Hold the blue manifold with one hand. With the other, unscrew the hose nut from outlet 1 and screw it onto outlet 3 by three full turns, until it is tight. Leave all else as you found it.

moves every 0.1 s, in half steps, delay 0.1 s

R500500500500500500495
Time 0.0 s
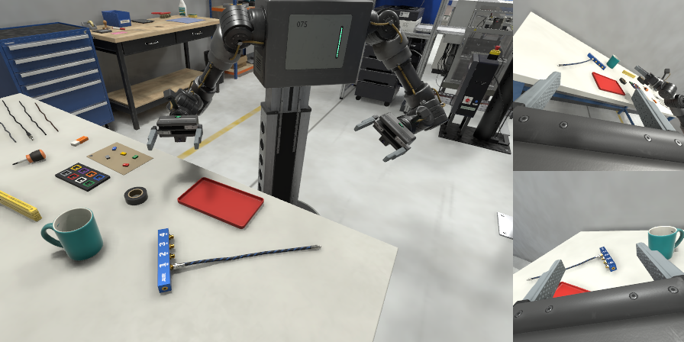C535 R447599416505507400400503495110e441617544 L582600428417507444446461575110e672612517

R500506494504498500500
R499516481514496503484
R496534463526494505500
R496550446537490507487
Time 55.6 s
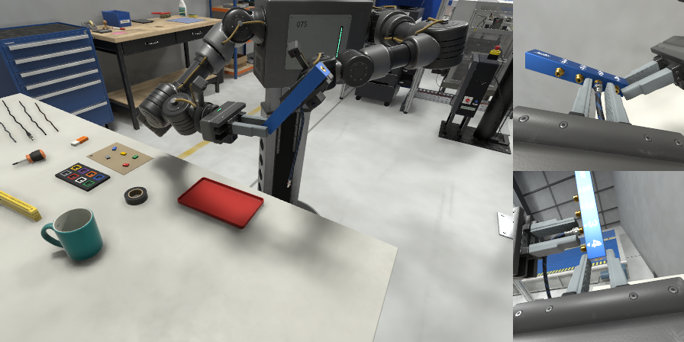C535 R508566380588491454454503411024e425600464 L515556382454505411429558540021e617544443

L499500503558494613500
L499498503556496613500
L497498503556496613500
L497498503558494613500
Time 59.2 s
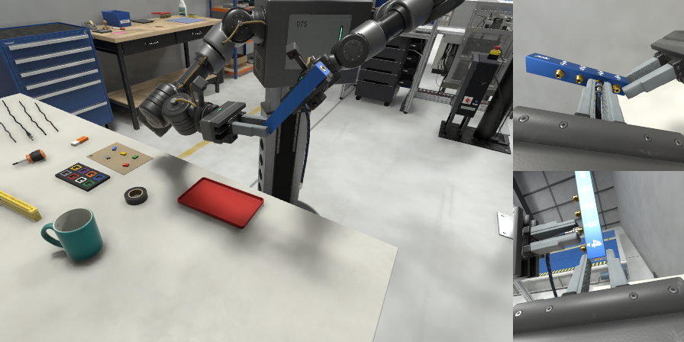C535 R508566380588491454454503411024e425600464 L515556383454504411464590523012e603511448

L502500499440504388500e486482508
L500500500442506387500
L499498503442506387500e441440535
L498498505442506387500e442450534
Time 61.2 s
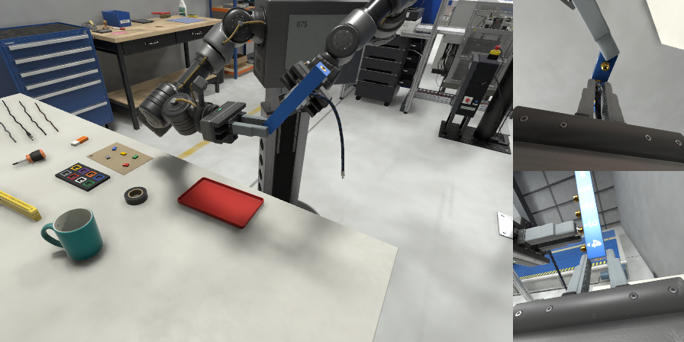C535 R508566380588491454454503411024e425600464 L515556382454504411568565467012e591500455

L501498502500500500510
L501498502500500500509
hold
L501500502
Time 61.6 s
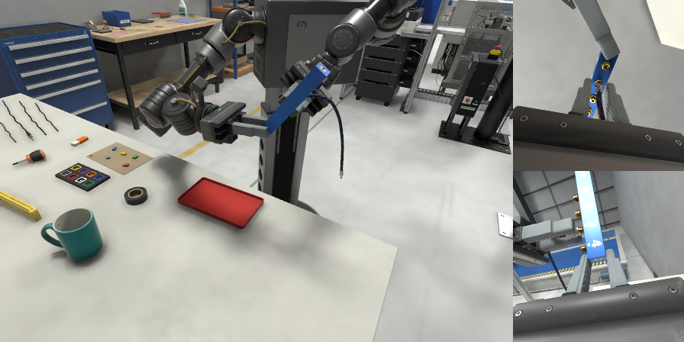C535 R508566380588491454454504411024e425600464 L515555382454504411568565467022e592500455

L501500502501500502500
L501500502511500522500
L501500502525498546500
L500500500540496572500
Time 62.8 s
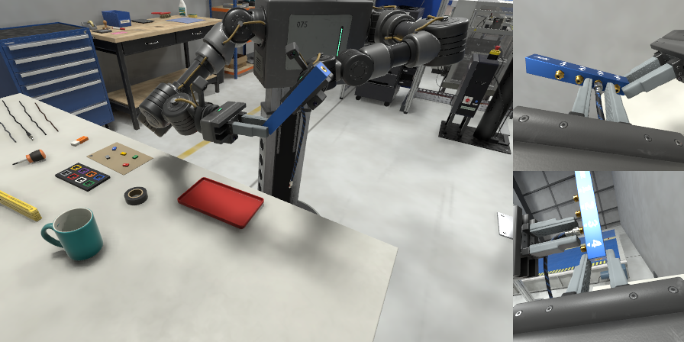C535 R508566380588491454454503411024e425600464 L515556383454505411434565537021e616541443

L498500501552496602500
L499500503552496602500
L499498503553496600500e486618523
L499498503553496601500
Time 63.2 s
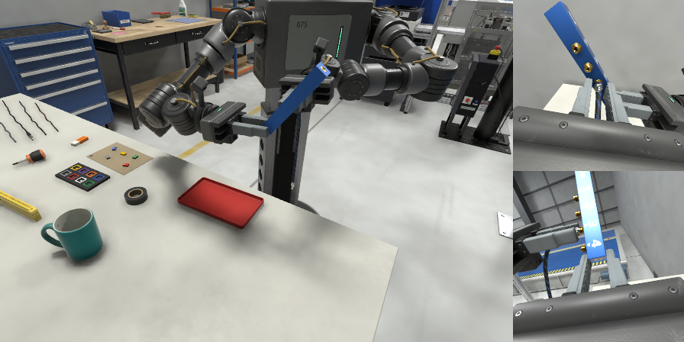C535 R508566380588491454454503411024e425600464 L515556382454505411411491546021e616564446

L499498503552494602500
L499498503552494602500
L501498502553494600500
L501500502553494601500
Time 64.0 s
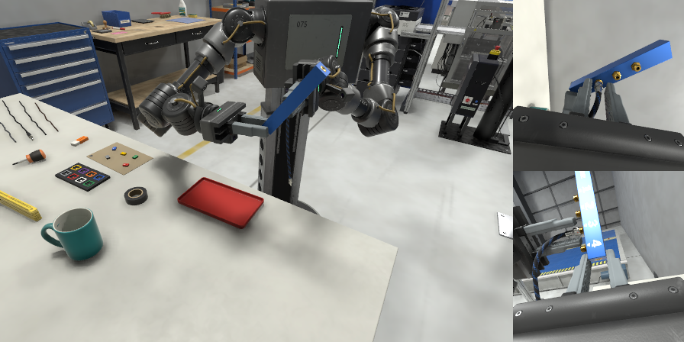C535 R508566380588491454454504411024e425600464 L515556382454504411508401491021e596597462

L503498501553496600500e502498499
L503500501546496587500e505496496
L501500502537496571500e505496496
L501500502523498542500e505496496
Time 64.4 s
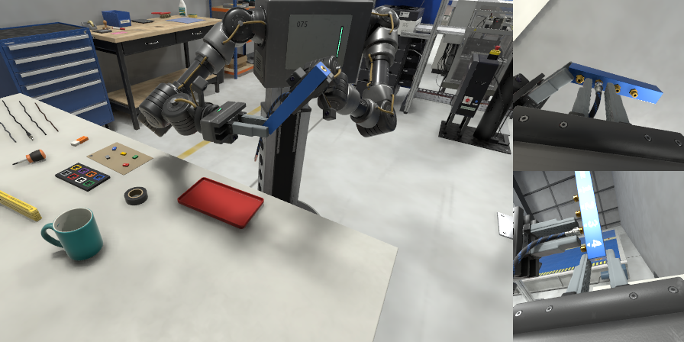C535 R508566380589491454455504411024e425600464 L515556382454504411562430464021e597597462

L500498500509500518500
L500498500501500504500
hold
hold
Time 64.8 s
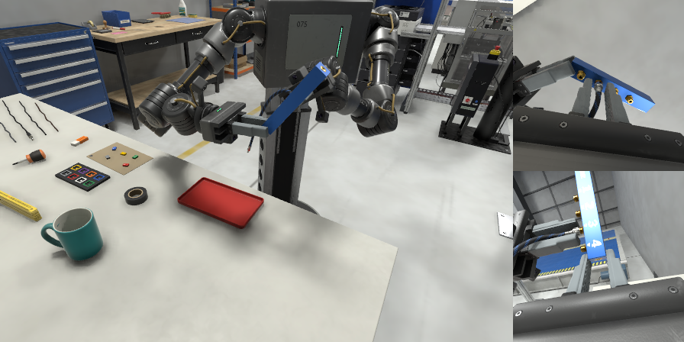C535 R508566380588491454454504411024e425600464 L515556382454504412568437462021e597596462

hold
hold
hold
hold
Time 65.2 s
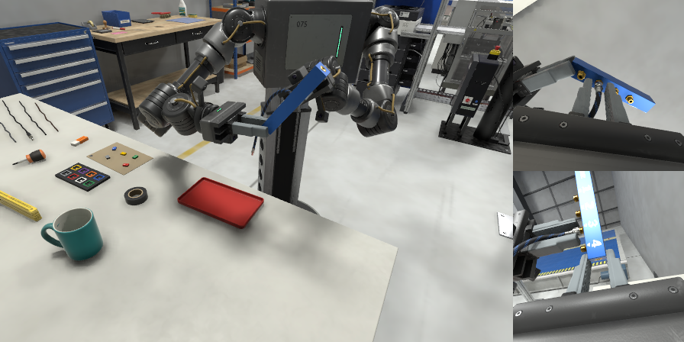C535 R508566380588491454454504411024e425600465 L515556382454504412568437462021e597596462

hold
hold
hold
hold
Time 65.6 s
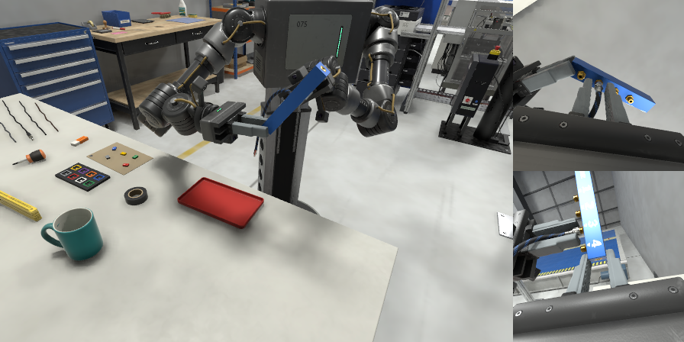C535 R508566380588491454454504411024e425600464 L515556382454504412568437462021e597596462

hold
L501500502500500500479
hold
hold
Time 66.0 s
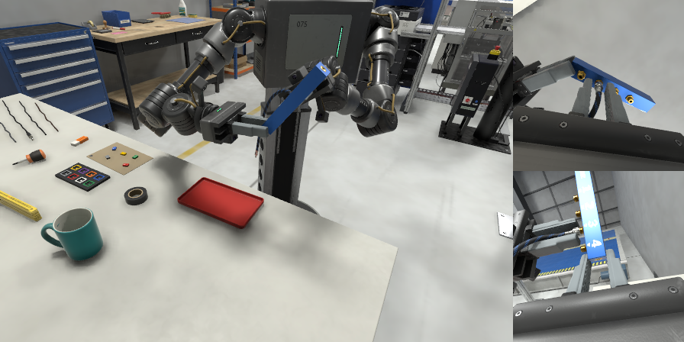C535 R508566380588491454454504411024e425600464 L515556382454504412567437462021e597596462

hold
hold
hold
hold
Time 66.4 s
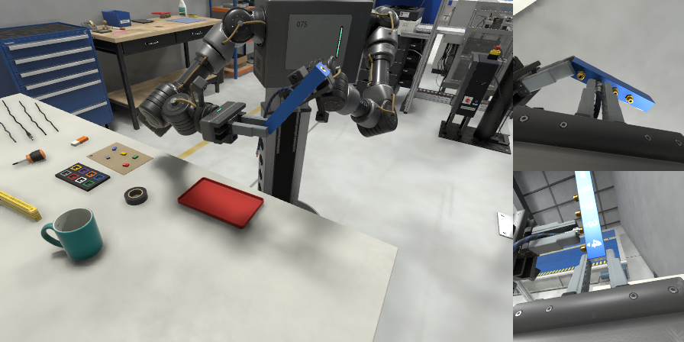C535 R508566380588491454454504411024e425600465 L515556382454504411568437462012e597596462

L501498502492500486500
L501498502481500462500
L500498500466502436500
L500500500455504415500
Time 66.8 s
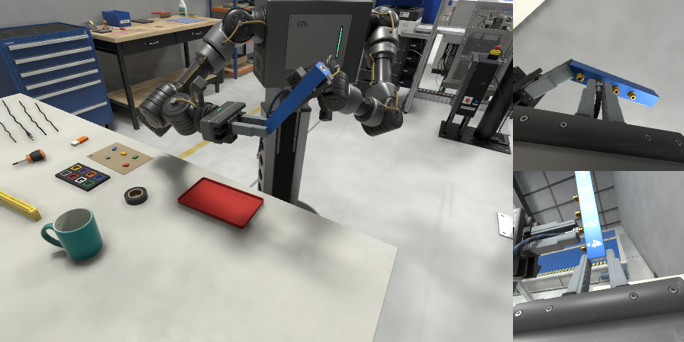C535 R508566380588491454455504411024e425600465 L515555383454504411550419471012e602591458

L501500502448506402500
L501500502447504399500
L501498502447504400500
L499498503449504400500
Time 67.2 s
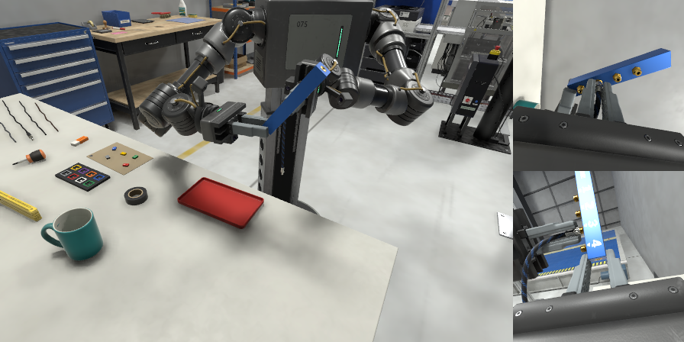C535 R508566380589491454455503411024e425600465 L515556383454504411485401504012e613573448

L498498501448504398500
L500500500447506400500
L500500500447506400500e508380482
L501498502447504400500
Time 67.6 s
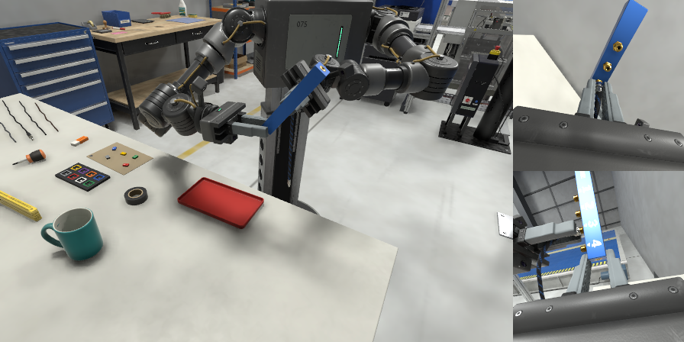C535 R508566380588491454454503411024e425600465 L515556382454504411427442536012e617551443

L499498503447504399500
L499498503447504400500
L500498500449504400500
L500500500448504398500
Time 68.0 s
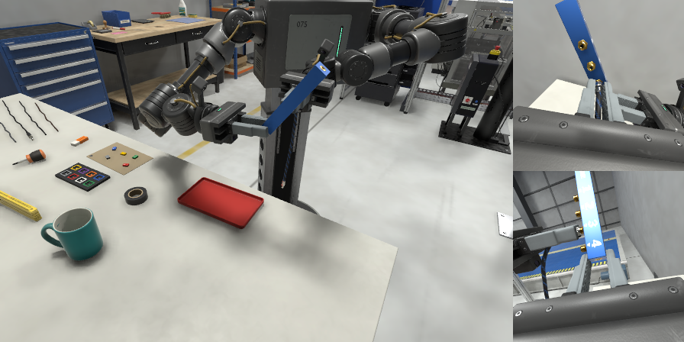C535 R508566380588490454454503411024e425600465 L515556382454504411413517546012e613528444

L500500500447504400500
L501498502447506400500
L501498502447504400500e455438522
L500498500448504398500e480474510
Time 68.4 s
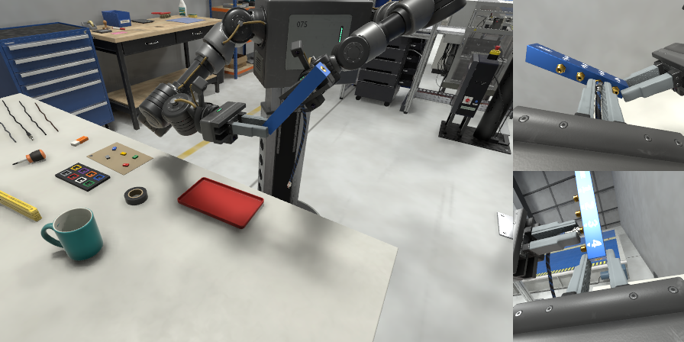C535 R508566380588490454454503411024e425600464 L515555382454504411451582529012e603510449

L502500499449504400500e496496501
L504498499447504400500e493494503
L503500501447506399500e472470516
L499498503447504399500e453452527
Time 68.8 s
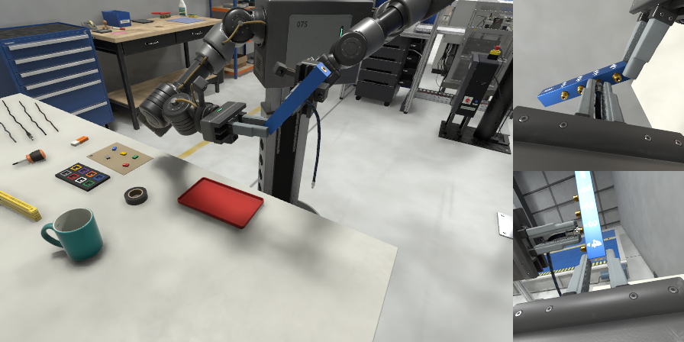C535 R508566380588491454454504411024e425600464 L516556382454504411517598495012e600507450

L497498503452504407500e449454529
L499500503461502423500e457466526
L502500499473502448500e472480516
hold
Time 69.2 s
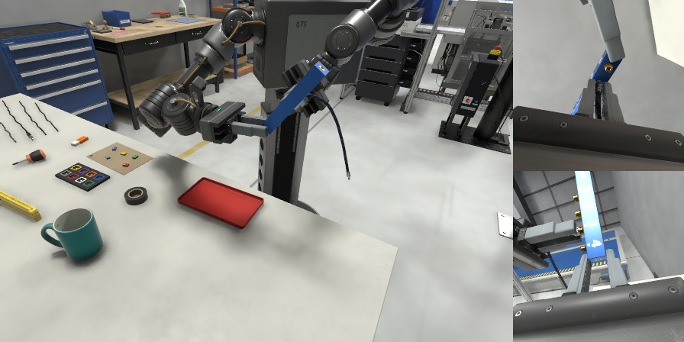C535 R507566380588491454454504411024e425600465 L515556382454504411564571470011e591500455

hold
hold
L501498502499500498500
hold
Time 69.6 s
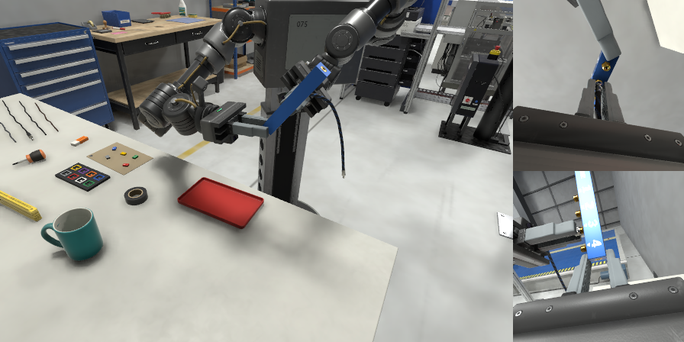C535 R508566380588491454454504411024e425600464 L515556382454504411566569469012e591500455

hold
hold
hold
hold
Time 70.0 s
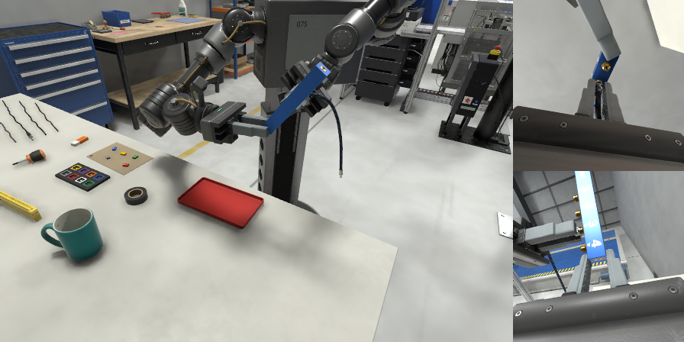C535 R508566380588491454454504411024e425600464 L515556382454504411566568469012e591499455

hold
hold
hold
hold
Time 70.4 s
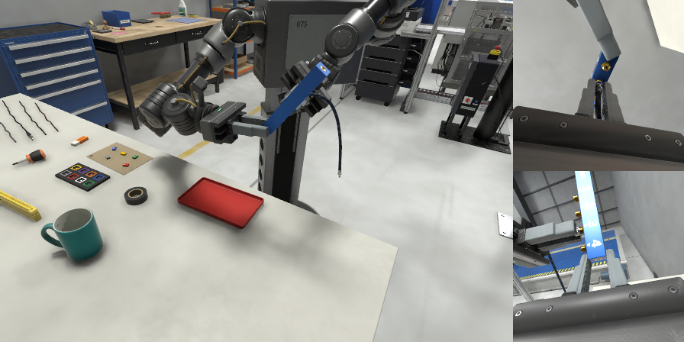C535 R508566380588491454454504411024e425600464 L515556382454504411566568469012e591499455

hold
hold
L501500502496500491500e506504498
L501500502492500486500e509506494
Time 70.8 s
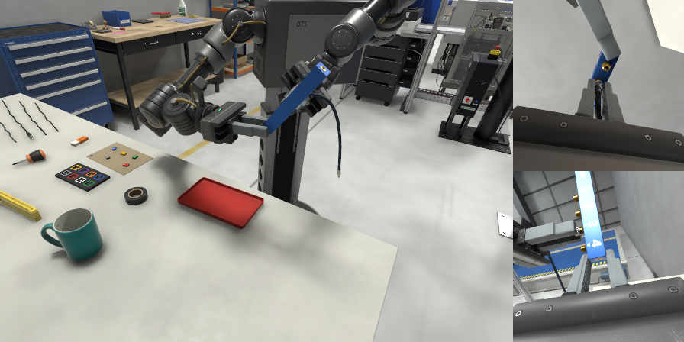C535 R508566380588491454454504411024e425600464 L515556382454504411567567468012e591500455

L500500500493500488500
hold
hold
hold
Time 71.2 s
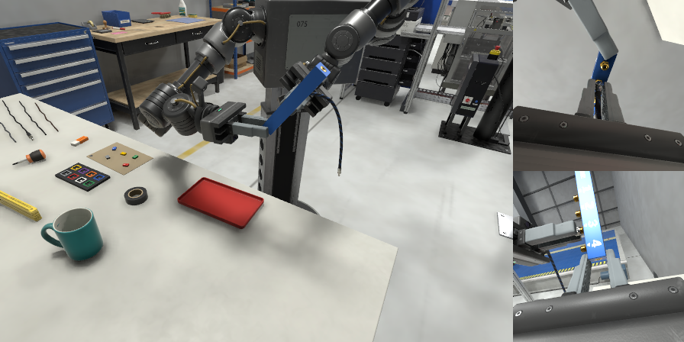C535 R508566380588491454454504411024e425600465 L515556382455503411571562466012e592500454

hold
hold
L501500502501500497511
hold
hold
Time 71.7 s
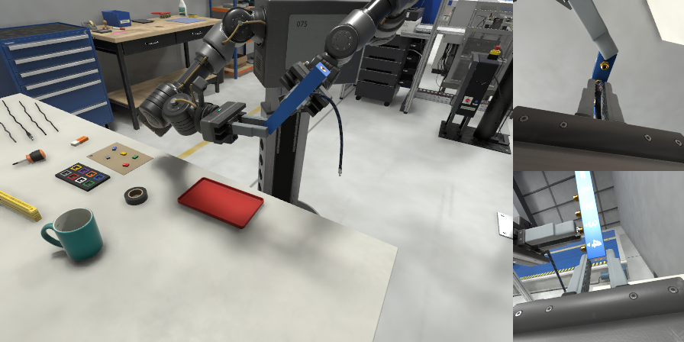C535 R508566380588491454454504411024e425600465 L515556382455504411571562467021e592500454

hold
L501498502503500507500
L503498503510500520500
L504500505520498539503
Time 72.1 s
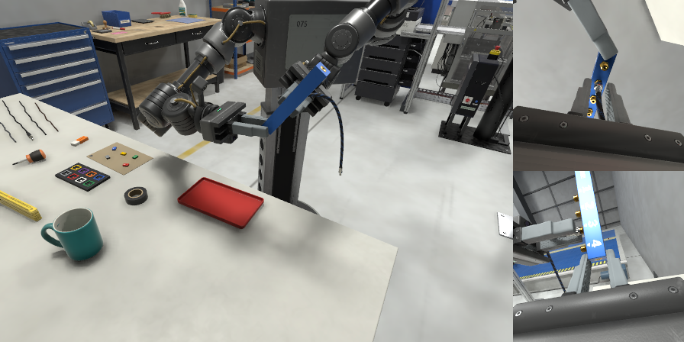C535 R508566380588491454454504411024e425600465 L515556382455504411569565468023e593501454

L505500507529498557500e555544471
L505498507537498571506
L507498506541496581500
L505498507542496584504
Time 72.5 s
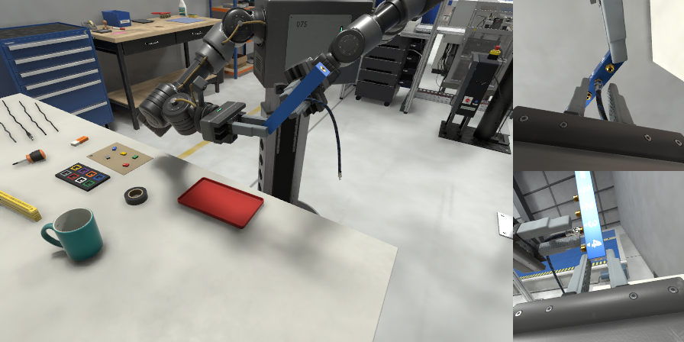C535 R508566380588491454454504411024e425600464 L516555383454504411537592486029e605511448

L503500507542496584500
L503498507542498584504
L503498507542498582500
L508498514544498584506
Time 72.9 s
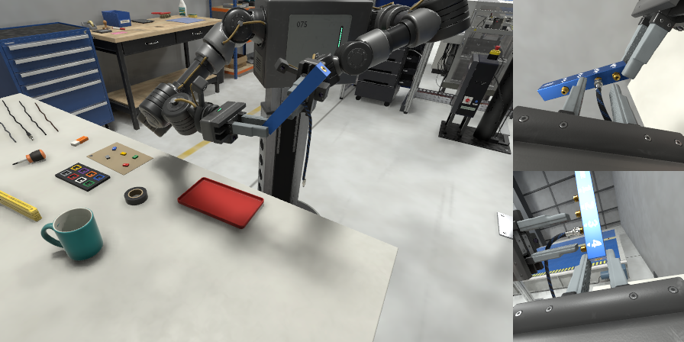C535 R508566380588491454454503411024e425600464 L516555385454504411479597515037e614527444

L512498523544496584500e540594493
L516498528542496584511e535592501
Re506504500 L515498533542496584500
L517498538542496584510
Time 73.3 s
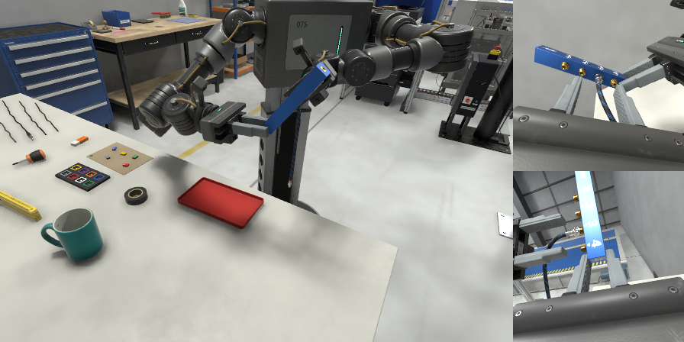C535 R508566380588491454454503411024e425600465 L519555389454505411431561539054e622546443

L524498549542496584500
L527496552535496570508
L526496550522498545500
L518496540511500522503
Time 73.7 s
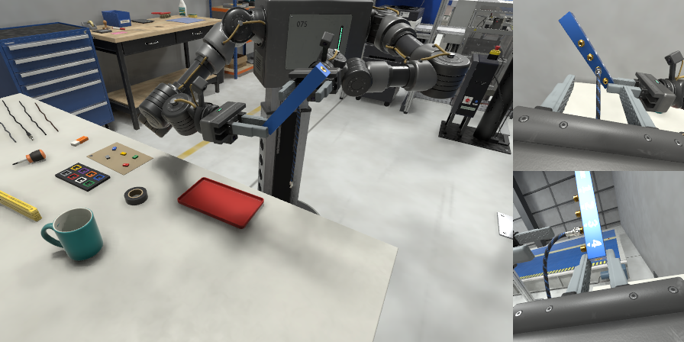C535 R508566380588491454454504411024e425600464 L524555398454504411411507546072e626557445

L512496530
L509498516
hold
L501498504
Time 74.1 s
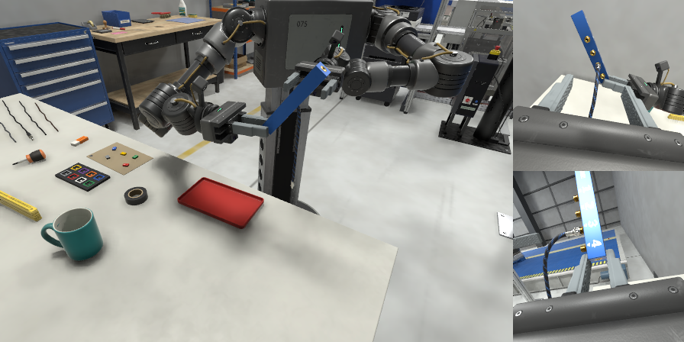C535 R508566380588491454454503411024e425600464 L526555403454504411411500546075e627554445

hold
hold
hold
L500500500
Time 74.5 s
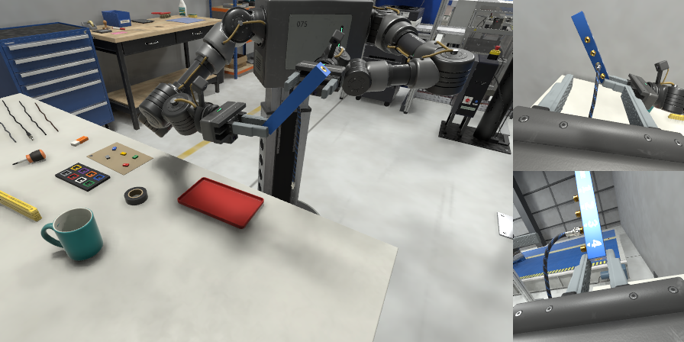C535 R508566380588491454454503411024e425600464 L526555404454504411411500546075e627554445

hold
R503500497502502499500
R507504491505506502500
R512508482510512509500
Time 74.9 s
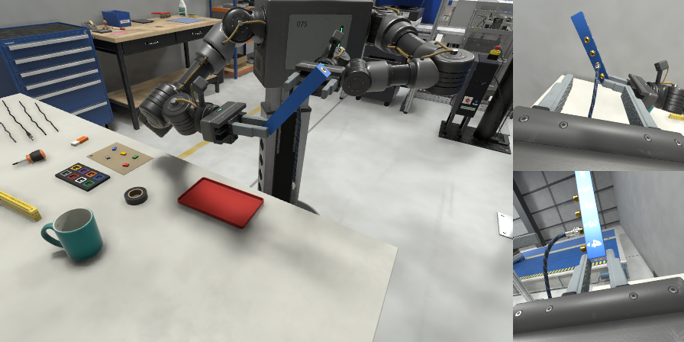C535 R508566379588492453453505412024e426600464 L526555403454504411411500546075e627554445

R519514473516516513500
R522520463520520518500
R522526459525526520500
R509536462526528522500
